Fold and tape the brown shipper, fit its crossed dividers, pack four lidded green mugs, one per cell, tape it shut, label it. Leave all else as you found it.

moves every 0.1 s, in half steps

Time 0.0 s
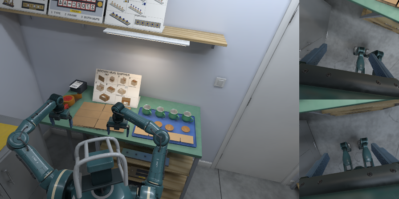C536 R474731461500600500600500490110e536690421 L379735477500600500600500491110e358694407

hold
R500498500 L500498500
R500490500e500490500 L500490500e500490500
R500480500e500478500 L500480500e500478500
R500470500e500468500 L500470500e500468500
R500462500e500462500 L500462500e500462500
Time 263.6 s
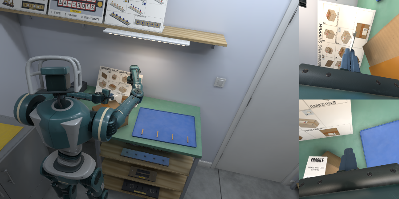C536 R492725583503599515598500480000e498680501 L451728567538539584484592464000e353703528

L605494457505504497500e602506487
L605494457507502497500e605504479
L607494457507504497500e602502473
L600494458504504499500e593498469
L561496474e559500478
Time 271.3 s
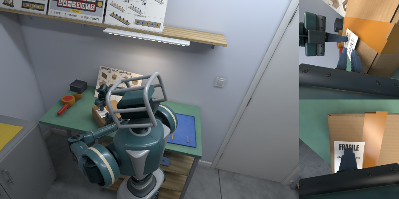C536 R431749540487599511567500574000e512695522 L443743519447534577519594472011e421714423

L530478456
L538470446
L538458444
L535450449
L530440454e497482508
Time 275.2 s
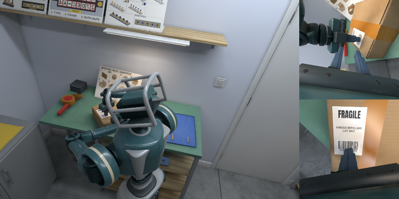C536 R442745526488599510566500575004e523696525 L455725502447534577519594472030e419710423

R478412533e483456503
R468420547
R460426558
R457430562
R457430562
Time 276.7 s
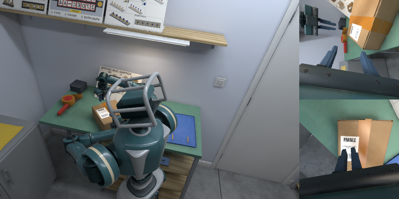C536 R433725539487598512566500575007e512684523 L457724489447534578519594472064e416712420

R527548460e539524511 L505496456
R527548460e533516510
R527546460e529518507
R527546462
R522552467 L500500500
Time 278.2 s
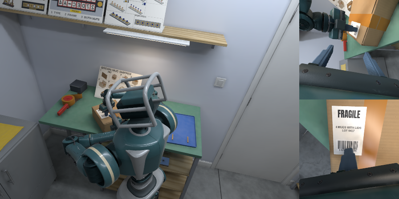C536 R443746525487598512566500575003e524696525 L458724485447534577519594472080e416713420

R521412520500500500540
R539422531500500500540
R553434544500500500540e551466511
R561444549500500500540e559470508
R561446549500500500540e556472505
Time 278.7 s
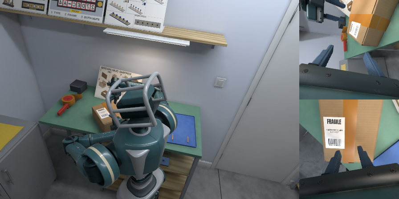C536 R455727535487598512566500575048e534687528 L458724485447534577519594472080e416712420

R561446549498500500540
R561446549498500500537
R557448548
R537468531
hold
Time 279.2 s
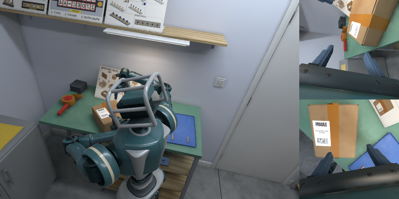C536 R468716546486598511566501575089e546682528 L458724485447534577519594472080e416713420

hold
hold
hold
hold
hold
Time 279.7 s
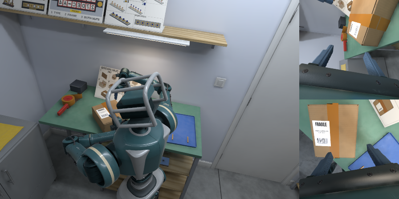C536 R468716546487598511566501575089e546682528 L458724485447534577519594472080e416713420

hold
hold
hold
hold
hold
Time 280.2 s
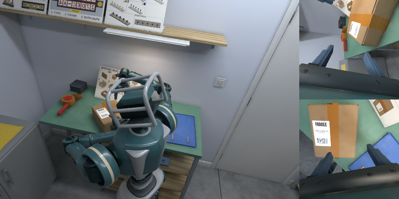C536 R468716546487598511566501575089e546682528 L458724485447534577519594472080e416713420

done
